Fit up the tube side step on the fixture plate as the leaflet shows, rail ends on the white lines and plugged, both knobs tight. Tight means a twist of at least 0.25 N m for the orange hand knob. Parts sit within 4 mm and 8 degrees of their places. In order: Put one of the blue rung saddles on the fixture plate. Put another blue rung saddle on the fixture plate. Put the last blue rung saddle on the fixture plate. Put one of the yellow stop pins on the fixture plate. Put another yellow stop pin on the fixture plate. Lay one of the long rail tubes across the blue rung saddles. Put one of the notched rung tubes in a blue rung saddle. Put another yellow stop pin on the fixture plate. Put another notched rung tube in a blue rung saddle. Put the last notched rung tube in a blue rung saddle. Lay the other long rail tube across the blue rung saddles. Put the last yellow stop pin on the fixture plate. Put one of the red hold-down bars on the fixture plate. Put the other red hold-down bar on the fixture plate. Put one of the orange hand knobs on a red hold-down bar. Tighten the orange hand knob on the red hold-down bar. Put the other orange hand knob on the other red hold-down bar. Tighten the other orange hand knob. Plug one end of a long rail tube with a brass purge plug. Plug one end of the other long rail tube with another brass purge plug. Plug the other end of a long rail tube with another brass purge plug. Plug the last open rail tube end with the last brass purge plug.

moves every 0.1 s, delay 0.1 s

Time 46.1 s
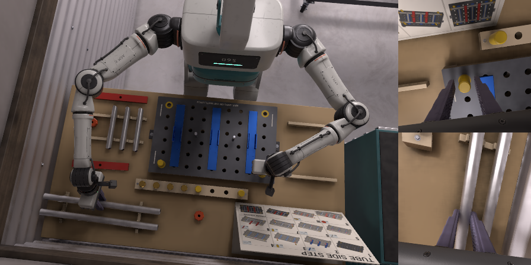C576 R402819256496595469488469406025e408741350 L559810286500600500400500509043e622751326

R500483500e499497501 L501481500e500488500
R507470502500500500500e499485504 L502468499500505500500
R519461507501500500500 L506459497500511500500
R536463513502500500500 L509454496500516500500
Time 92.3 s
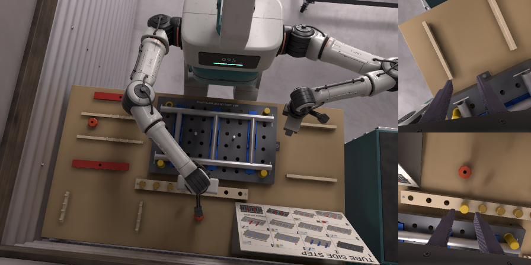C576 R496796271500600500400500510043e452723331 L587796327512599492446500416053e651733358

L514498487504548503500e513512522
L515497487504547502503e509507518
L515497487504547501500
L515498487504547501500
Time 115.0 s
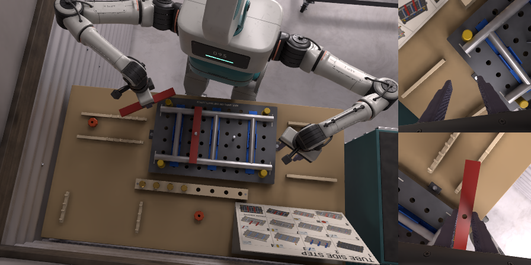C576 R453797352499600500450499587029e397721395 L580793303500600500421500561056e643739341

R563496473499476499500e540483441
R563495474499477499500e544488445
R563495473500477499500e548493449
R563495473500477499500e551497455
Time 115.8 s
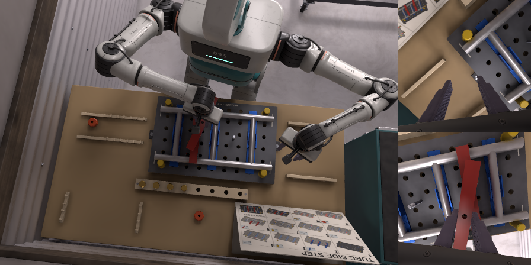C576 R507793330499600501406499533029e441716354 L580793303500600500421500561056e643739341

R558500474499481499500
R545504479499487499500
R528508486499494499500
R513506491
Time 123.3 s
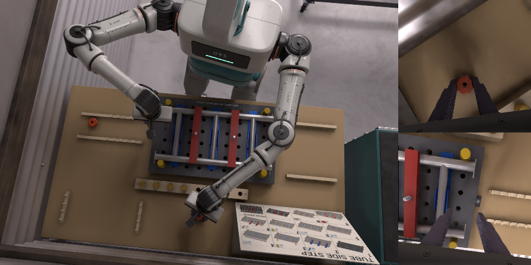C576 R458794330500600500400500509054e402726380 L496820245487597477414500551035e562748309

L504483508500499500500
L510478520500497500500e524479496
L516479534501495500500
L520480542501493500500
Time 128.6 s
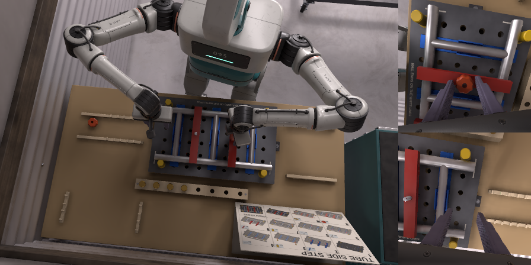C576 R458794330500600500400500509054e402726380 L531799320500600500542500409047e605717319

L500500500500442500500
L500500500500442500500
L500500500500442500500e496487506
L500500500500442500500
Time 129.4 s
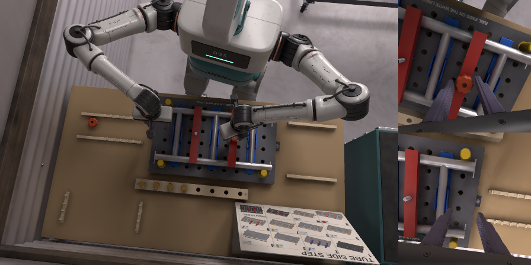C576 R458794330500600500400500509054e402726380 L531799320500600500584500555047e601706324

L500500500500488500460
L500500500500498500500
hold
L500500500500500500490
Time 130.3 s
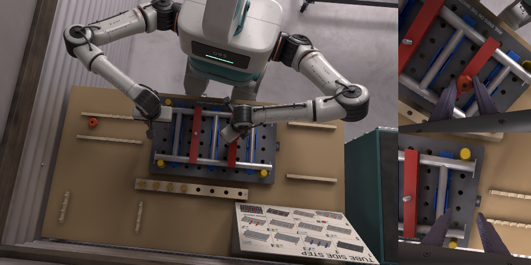C576 R458794330500600500400500509054e402726380 L531799320500600500577500563035e603712320

Le507530487
Le505530488
Le504529490
Le502530491
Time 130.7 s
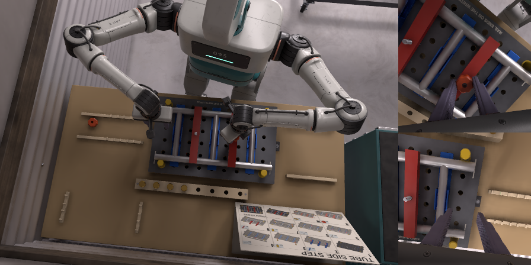C576 R458794330500600500400500509054e402726380 L531799320500600500577500563035e605725315

L500500500500507500500e501528492
L500500500500528500500
L500500500500547500500
L500500500500555500500
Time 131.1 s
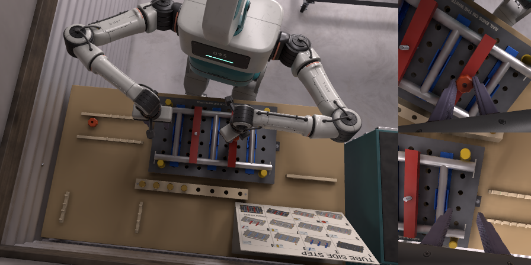C576 R458794330500600500400500509054e402726380 L531799320500600500592500540035e606734313

L500500500500556500500
L500500500500556500500
L500500500500556500500e500505499
L500500500500557500500
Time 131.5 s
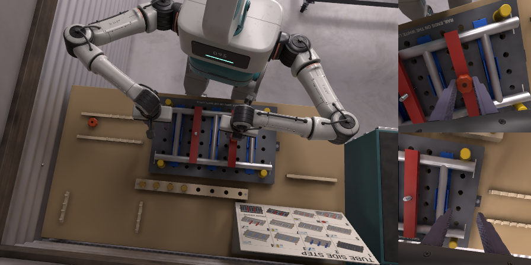C576 R458794330500600500400500509054e402726380 L531799320500600500595500468035e605736312

L501500500500557500500
L501500500500556500500
L501500500500556500500e499502500
L501500500500557500500
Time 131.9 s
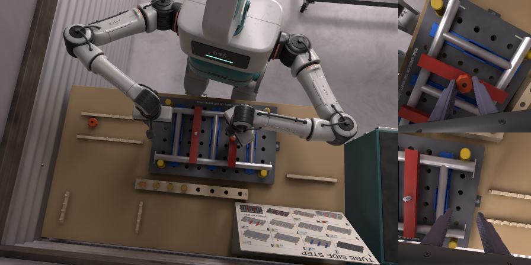C576 R458794330500600500400500509054e402726380 L531799320500600500529500404035e605739312

L501500500500557499500
L501500500500556499500
L501500500500556500500
L501500500500557499500e499504499
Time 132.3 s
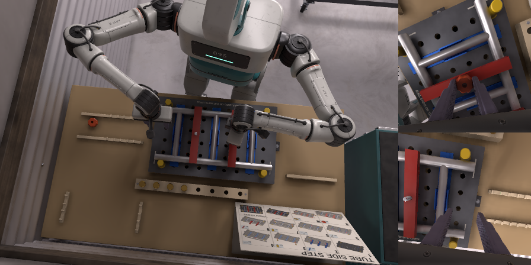C576 R458794330500600500400500509054e402726380 L531799320500600500448499415035e605742311

L501500500500557499500
L501500500500556500500
L501500500500556499500e500504499
L500500500500557499500
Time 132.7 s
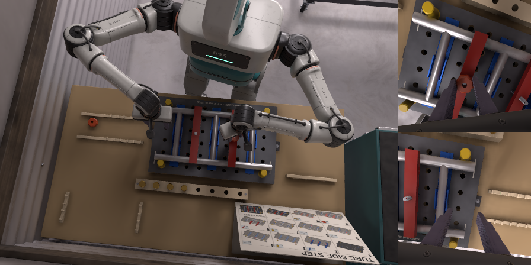C576 R458794330500600500400500509054e402726380 L531799320499600500402499482035e605744311

L500500500500557500500
L500500500500557500500e499501500
Re501496501 L500500500500557499500
L500500500500556500500
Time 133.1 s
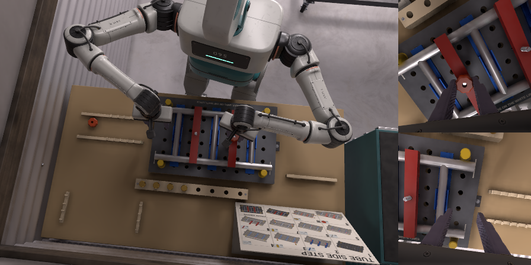C576 R458794330500600500400500509054e402726380 L531799320500600500416500554035e604745311

L500500500500550500500
L500500500500533500500
L500500500500518500500
L500500500500511500500
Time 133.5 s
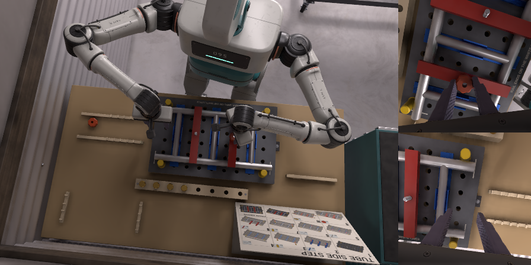C576 R458794330500600500400500509054e403725381 L531799320500600500472500596035e604747311

L500500500500509500500
L500500500500509500500
L500500500500509500500
L500500500500509500500
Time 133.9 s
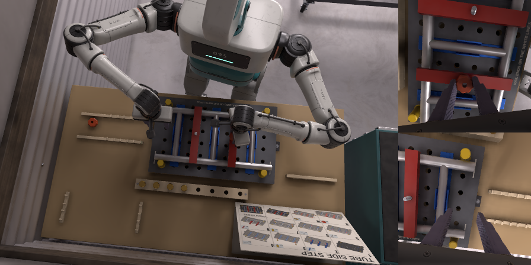C576 R458794330500600500400500509054e403725381 L531799320500600500486500599035e604747311

L500500500500509500500
L500500500500510500500
L500500500500510500500
L499499502499510499500e487531497
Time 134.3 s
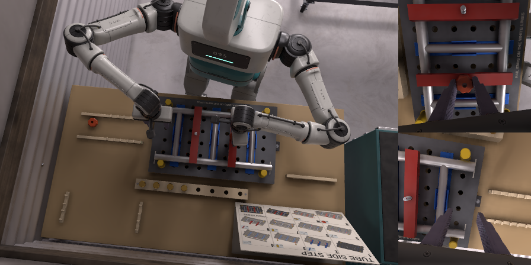C576 R458794330500600500400500509054e403725381 L531799320500600500499500600035e604748311

L499499502499508500500e480557498
L500500502e486541501
Le494516502
hold
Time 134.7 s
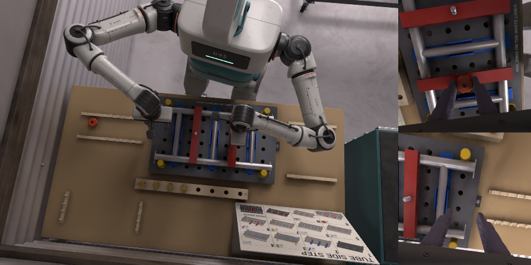C576 R458794330500600500400500509054e403725381 L531799320500600499509500600035e598764310

hold
L500500502500500500512
hold
hold
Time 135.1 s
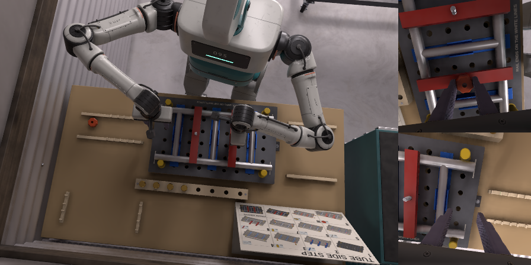C576 R458794330500600500400500509054e403725381 L531799320500600499509500600035e598764311

hold
L500500499500493500500e505492499
L500500498500472500500e513471499
Re500501500 L500499499500453500500e518452500
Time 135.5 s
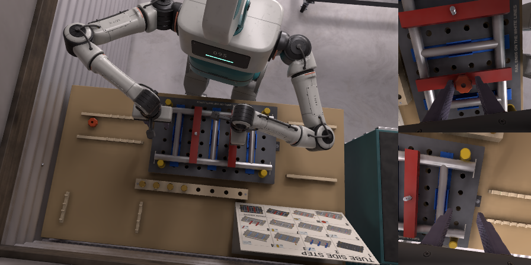C576 R458794330500600500400500509054e403725381 L531799320500600500500500600047e600758310

Re500502500 L500499500500445501500e516453502
L500500500500443501500e509472503
L500499500500443501500
L500500500500444500500
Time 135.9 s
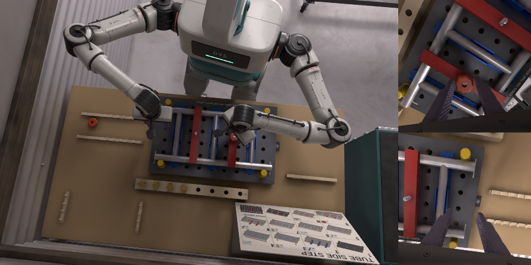C576 R458794330500600500400500509054e403725381 L531799320500600500427500568047e604745311

L500500500500444500500
L500500500500444500500e502494501
L500500500500444500500
L500500500500443500500
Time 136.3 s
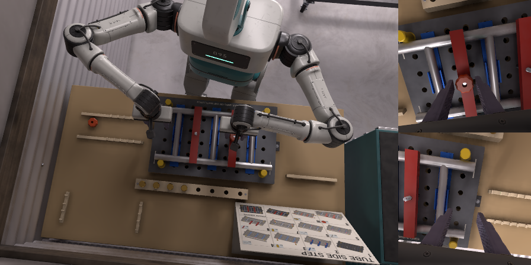C576 R458794330500600500400500509054e403725381 L531799320500600500400500502047e605744311

L500500500500443500500
L500500500500444500500
L500500500500444500500e501493501
L500500500500444500500
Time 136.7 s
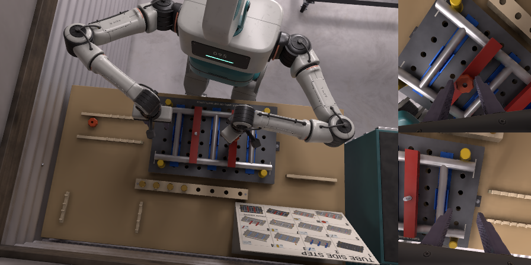C576 R458794330500600500400500509054e403725381 L531799320500600500441500420047e605741312

L500500500500443500500
L500500500500443500500
L500500500500444500500e500493501
L500500500500444500500
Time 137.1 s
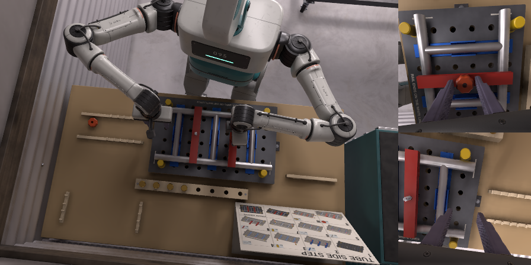C576 R458794330500600500400500509054e403725381 L531799320500600500521500402047e605739312

L500500500500444500500
L500500500500443500500e501494501
L500500500500443500500
L500500500500444500500
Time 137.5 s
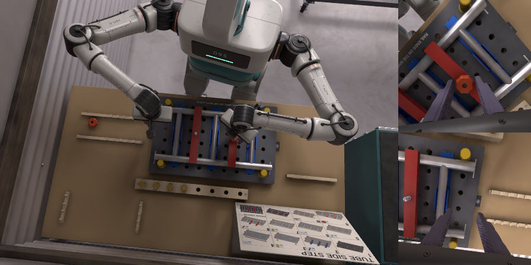C576 R458794330500600500400500509054e403725380 L531799320500600499587500451047e605736312

L500500500500444500500e501492502
L500500500500444500500
L500500500500444500500
L500500500500450501460
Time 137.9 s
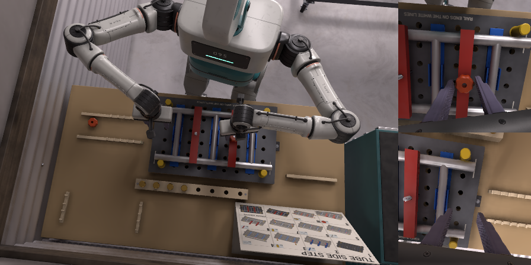C576 R458794330500600500400500509054e403725381 L531799320500600500595500532047e605734313

L500500500500471501460
L500500500500491500460
L500500500500499500464
hold
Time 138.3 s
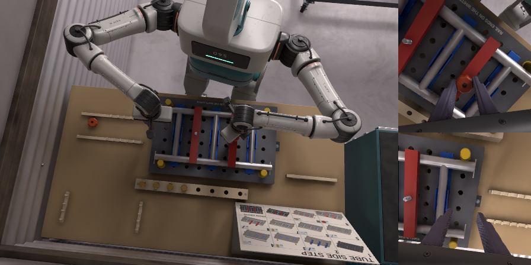C576 R458794330500600500400500509054e403725381 L531799320500600500577501564035e606733313

hold
L500500500500508500500
L500500500500529500500e499499500
L500500500500547500500
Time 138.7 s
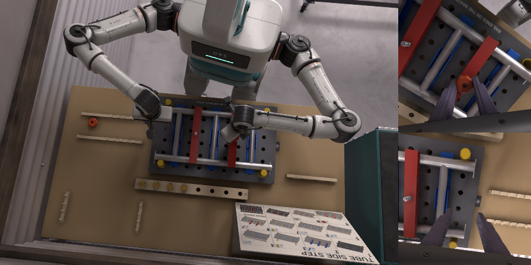C576 R458794330500600500400500509054e403725381 L531799320500600500588500548035e606733313

L500500500500555500500
L500500500500556500500
L500500500500556500500
L500500500500557500500e499504499
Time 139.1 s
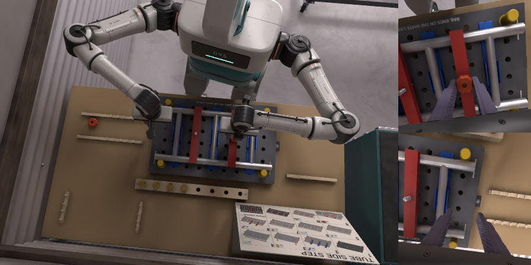C576 R458794330500600500400500509054e403725381 L531799320500600500595500468035e606737312

L500500500500557500500
L500500500500556500500
L500500500500556500500
L500500500500557500500
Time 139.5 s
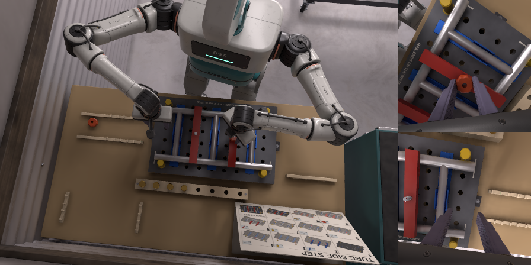C576 R458794330500600500400500509054e403725381 L531799320500600500539500408035e605739312

L500500500500557500500e498504499
L500500500500556500500
L500500500500556500500
L500500500500557500500e501502500
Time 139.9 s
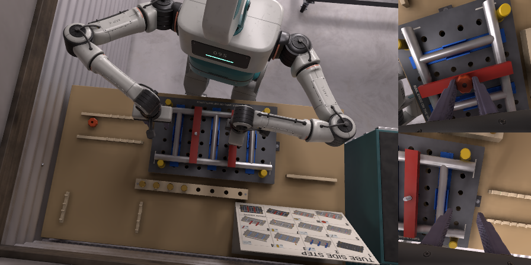C576 R458794330500600500400500509054e403725380 L531799320500600500457500410035e605741311

L500500500500557500500
L500500500500557500500
L500500500500557500500
L500500500500556500500
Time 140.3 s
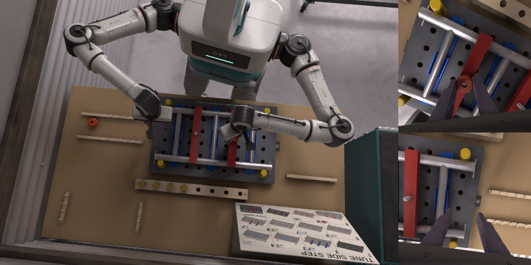C576 R458794330500600500400500509054e403725381 L531799320500600500407500463035e605743311

L500500500500556500500e501502500
L500500500500557500500
L500500500500557500500
L500500500500556500500
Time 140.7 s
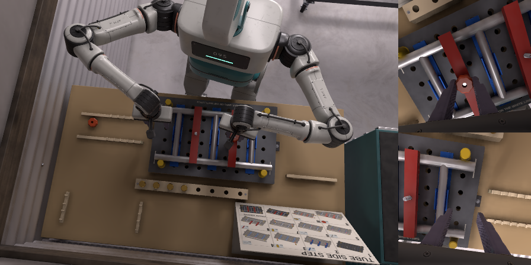C576 R458794330500600500400500509054e403726381 L531799320500600500416500554035e604745311

L500500500500556500500
L500500500500551500500e501501500
L500500500500533500500
L500500500500517500500
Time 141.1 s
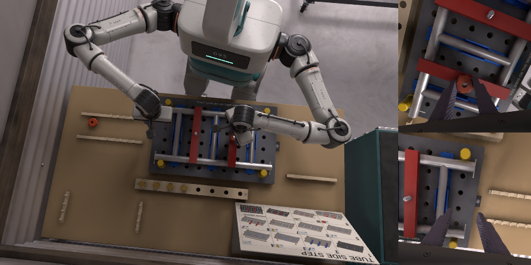C576 R458794330500600500400500509054e403726381 L531799320500600500470500595035e604746311

L500500500500510500500
L500500500500509500500
L500500500500509500500
L500500500500509500500
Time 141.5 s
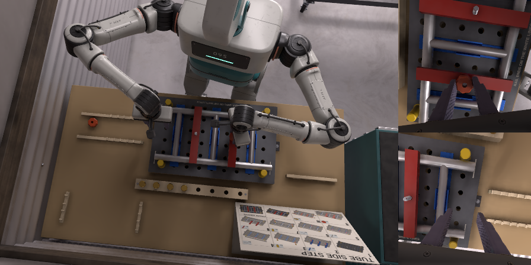C576 R458794330500600500400500509054e403726381 L531800320500600500484500599035e604747311

L500500500500509500500
L500500500500509500500
L500500500500509500500
L500500500500509500500
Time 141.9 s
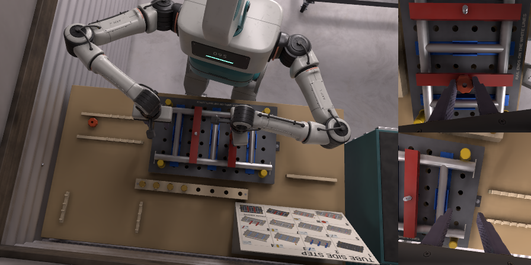C576 R458794330500600500400500509054e403726381 L531800320500600500498500600035e604747311

Re499500500 L499499502500510499500e492520497
L499499502500509499500e481552497
L500499502500505500500e483549500
Le492523501
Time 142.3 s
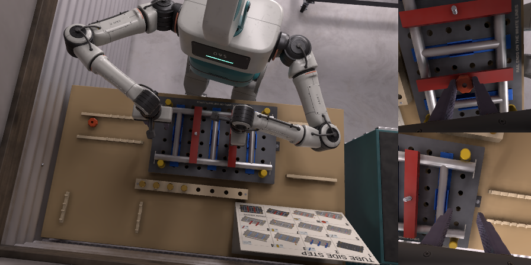C576 R458794330500600500400500509054e403726380 L531800320500600499509501600035e599762310

hold
hold
L500499502500500500512
hold
hold
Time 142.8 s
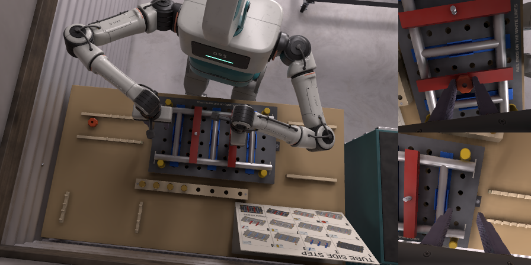C576 R458794330500600500400500509054e403726380 L531800320500600500509500600038e598763310

hold
L500500500500498500500
L500501498500481500500e508483500
L500501498500459500500e516459500
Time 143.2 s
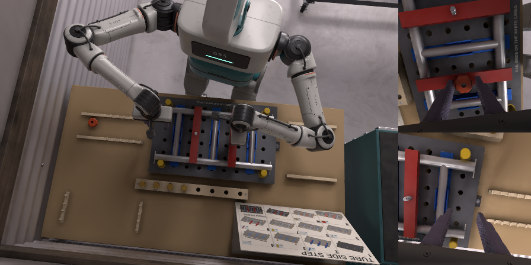C576 R458794330500600500400500509054e403725380 L531799320500600499498501600047e599761310

L501500499500447500500
Re501500500 L501500500500444501500e512465503
L500500500500444501500
L500498500500443501500
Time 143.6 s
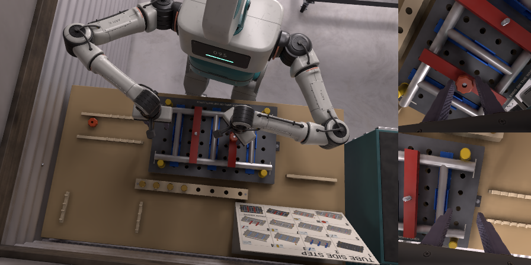C576 R458794330500600500400500509054e403725380 L531800320500600499426501567047e604746311

L499500501500444500500e501496500
L500500500500444500500
L500500500500443500500
L500499500500443500500e501492501
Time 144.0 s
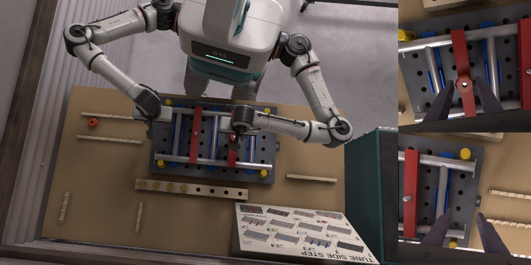C576 R458794330500600500400500509054e403725381 L531799320500600500400500500047e604745311

L500500500500444500500
L500500500500444500500
L500500500500444500500
L500500500500444500500
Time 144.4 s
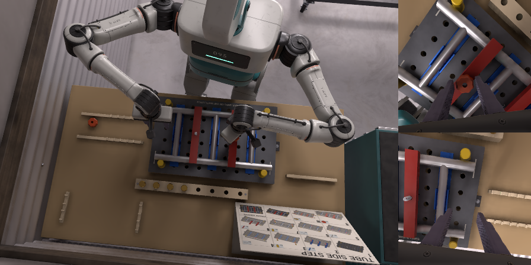C576 R458794330500600500400500509054e403725381 L531799320500600500442500418047e605742311

L500500500500443500500e501494501
L500500500500443500500
L500500500500444500500
L500500500500444500500e501494501
